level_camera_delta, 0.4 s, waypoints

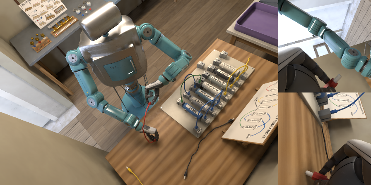R -118 1115 226, 19 80 -57, 96 -27 -5, 2, tips 15 35 124, 16 60 125, 7 43 72. L -105 838 382, -24 53 -81, 96 0 -28, 3, tips 16 -35 124, 15 -59 126, 7 -45 62. Base. Camera 1147, -18 87 47, 98 20 0

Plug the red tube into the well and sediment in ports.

R483472501500490503498t501516494i503485495m500500496 L506525490500488500497t501484494i503519493m500500500 B500500500
